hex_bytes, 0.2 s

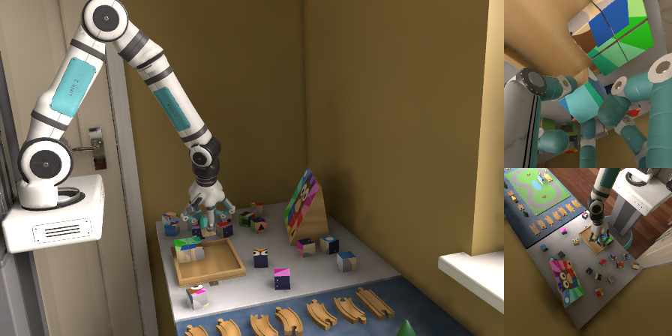R -165 522 1325, -9 93 36, -24 -37 90, 36, tips 0 -32 147, 26 -8 108, 13 18 147, -13 18 147, -25 -8 108. Base. Camera 631, -2 27 96, 100 6 0

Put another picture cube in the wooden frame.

7F980783782C805800DDF800800800800800800800800800800800800800800800800800800
